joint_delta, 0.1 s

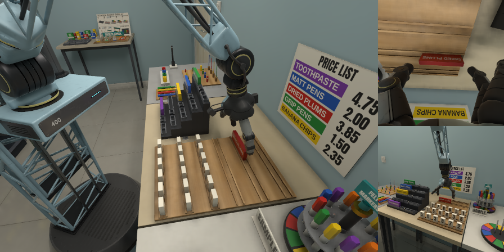R joints 8 41 24 101 -26 30 -85, 778 135 88, 19 8 -98, -41 91 0, 133, tips 0 -79 176, 30 125 157, 0 77 178, -30 125 157. Torso joints 545. Base. Camera 748 -404 525, -23 76 -61, 96 27 -3

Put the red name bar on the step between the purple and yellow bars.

R490513488500492489508501t500500500i500501500m500500500r500500500 B500500500
